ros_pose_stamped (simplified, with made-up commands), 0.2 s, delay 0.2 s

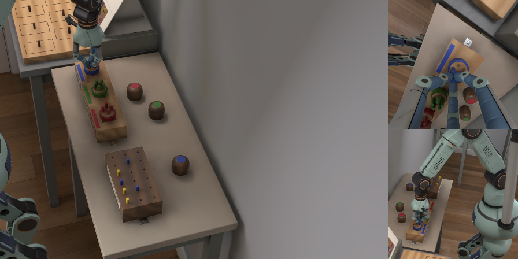R 365 246 103, 0 0 -100, 100 0 0, 5, tips 0 -10 146, 8 5 147, -9 5 147. Base. Camera 84 -1274 1427, 28 63 -72, 94 -33 7
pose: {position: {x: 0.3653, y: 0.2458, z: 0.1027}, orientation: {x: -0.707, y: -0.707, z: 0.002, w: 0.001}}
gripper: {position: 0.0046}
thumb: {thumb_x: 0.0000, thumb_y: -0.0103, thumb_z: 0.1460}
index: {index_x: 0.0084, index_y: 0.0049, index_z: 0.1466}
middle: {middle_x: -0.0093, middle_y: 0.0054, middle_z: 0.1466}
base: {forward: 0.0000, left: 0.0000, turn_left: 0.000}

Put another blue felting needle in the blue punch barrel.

pose: {position: {x: 0.3653, y: 0.2458, z: 0.1028}, orientation: {x: -0.707, y: -0.707, z: 0.002, w: 0.001}}
gripper: {position: 0.0138}
thumb: {thumb_x: 0.0000, thumb_y: -0.0146, thumb_z: 0.1462}
index: {index_x: 0.0127, index_y: 0.0071, index_z: 0.1468}
middle: {middle_x: -0.0129, middle_y: 0.0078, middle_z: 0.1464}
base: {forward: -0.0001, left: 0.0002, turn_left: 0.000}
